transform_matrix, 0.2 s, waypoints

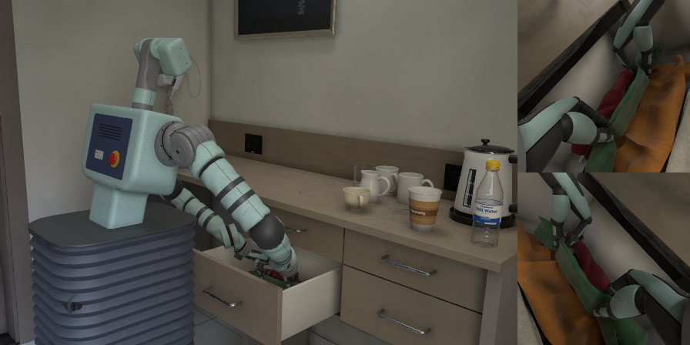R 483 -252 542, 12 10 -99, 93 32 15, 0, tips 12 35 106, 18 45 106, 3 44 106. L 483 -120 542, 11 -11 -99, -91 39 -15, 0, tips 12 -37 105, 20 -46 107, 4 -47 105. Base. Camera -674 -1306 1259, 67 71 -20, 73 -69 2
right matrix: -0.332 0.935 0.125 0.483 0.942 0.322 0.096 -0.252 0.050 0.150 -0.987 0.542; gripper: 0.000; thumb: 0.012 0.035 0.106; index: 0.018 0.045 0.106; middle: 0.003 0.044 0.106
left matrix: -0.396 -0.911 0.112 0.483 -0.916 0.385 -0.108 -0.120 0.056 -0.145 -0.988 0.542; gripper: 0.000; thumb: 0.012 -0.037 0.105; index: 0.020 -0.046 0.107; middle: 0.004 -0.047 0.105
base: 0.000 0.000 0.000

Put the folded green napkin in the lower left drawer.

right matrix: -0.251 0.964 0.092 0.465 0.967 0.244 0.079 -0.253 0.054 0.109 -0.993 0.534; thumb: 0.014 0.051 0.100; index: 0.017 0.036 0.102; middle: 0.004 0.038 0.103
left matrix: -0.304 -0.949 0.083 0.466 -0.951 0.297 -0.082 -0.120 0.053 -0.104 -0.993 0.534; gripper: 0.001; thumb: 0.014 -0.053 0.099; index: 0.017 -0.034 0.102; middle: 0.003 -0.044 0.103
